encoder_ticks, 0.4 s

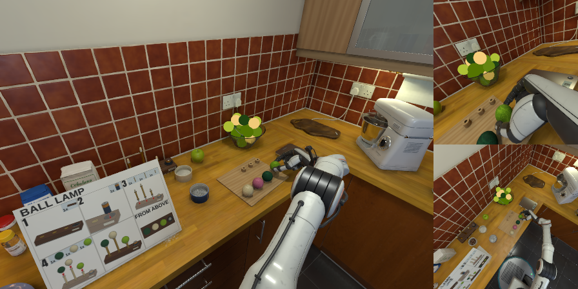R joints 81 59 59 52 69 -61, 426 -700 977, 68 41 -61, 51 -86 0, 25, tips 22 34 176, 21 99 177, 9 62 95, -14 58 85, -30 57 77. Torso joints 543. Base. Head -42 32. Camera 6 93 1631, 63 -57 -53, -67 -74 0
2968,2720,2719,2639,2835,1355,25,22,34,176,21,99,177,9,62,95,-14,58,85,-30,57,77,543,0,0,2048,1571,2413

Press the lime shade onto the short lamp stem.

2900,2703,2699,2629,2820,1412,11,23,55,171,24,80,173,9,62,90,-15,59,81,-30,58,73,543,0,0,2048,1571,2413
